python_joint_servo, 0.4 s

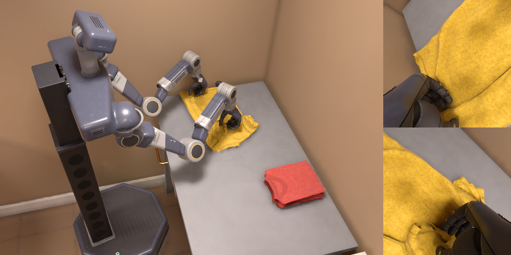R joints 7 55 -39 63 28 -96 33, 580 -83 857, -40 9 -91, 91 -6 -40, 26, tips 15 26 124, 21 67 125, 4 67 125, -12 68 121, -28 70 109. L joints -35 53 52 76 -43 -94 -25, 545 181 851, -39 16 -91, -92 3 40, 27, tips 15 -26 124, 21 -67 125, 4 -68 126, -13 -68 122, -28 -70 109. Torso joints 545. Base. Camera -117 -1156 2180, 30 62 -73, 90 -43 0
right.servo_j([0.126, 0.966, -0.674, 1.103, 0.485, -1.670, 0.582])
right.gripper.move(0.026)
right.move_thumb(0.015, 0.026, 0.124)
right.move_index(0.021, 0.067, 0.125)
right.move_middle(0.004, 0.067, 0.125)
right.move_ring(-0.012, 0.068, 0.121)
right.move_little(-0.028, 0.070, 0.109)
left.servo_j([-0.615, 0.925, 0.908, 1.325, -0.757, -1.640, -0.440])
left.gripper.move(0.027)
left.move_thumb(0.015, -0.026, 0.124)
left.move_index(0.021, -0.067, 0.125)
left.move_middle(0.004, -0.068, 0.126)
left.move_ring(-0.013, -0.068, 0.122)
left.move_little(-0.028, -0.070, 0.109)
torso.move(0.545)
base.move(0.000, 0.000, 0.000)

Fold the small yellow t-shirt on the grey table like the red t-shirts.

right.servo_j([0.117, 1.013, -0.658, 1.073, 0.495, -1.680, 0.569])
right.gripper.move(0.033)
right.move_thumb(0.015, 0.022, 0.124)
right.move_index(0.021, 0.071, 0.125)
right.move_middle(0.004, 0.071, 0.125)
right.move_ring(-0.012, 0.072, 0.121)
right.move_little(-0.028, 0.074, 0.109)
left.servo_j([-0.596, 0.970, 0.882, 1.301, -0.775, -1.655, -0.434])
left.gripper.move(0.032)
left.move_thumb(0.015, -0.023, 0.124)
left.move_index(0.021, -0.071, 0.125)
left.move_middle(0.004, -0.072, 0.125)
left.move_ring(-0.013, -0.072, 0.122)
left.move_little(-0.028, -0.074, 0.109)
